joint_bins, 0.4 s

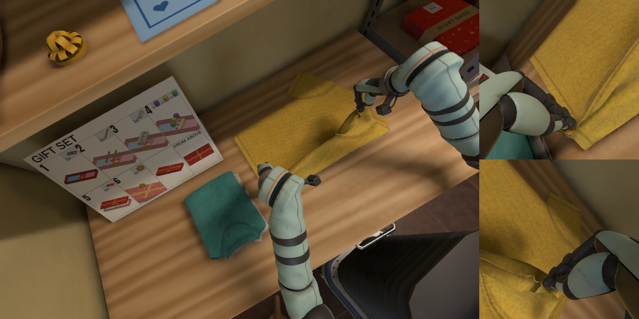R joints 48 11 -7 101 63 -146 86, 552 -158 103, -17 2 -98, 97 -16 -18, 0, tips 11 41 102, 17 35 103, 3 43 106. L joints 45 20 -13 96 63 -121 60, 562 161 61, -16 3 -99, -97 16 17, 0, tips 11 -40 104, 17 -35 103, 3 -42 106. Torso joints 217. Base. Camera 436 245 655, 38 -9 -92, -61 -77 -17

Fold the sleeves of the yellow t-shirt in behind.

138 142 118 89 113 178 100 0 128 128 128 128 128 128 128 128 128 134 126 126 110 126 136 121 0 128 128 128 128 128 128 128 128 128 128 128 128 128
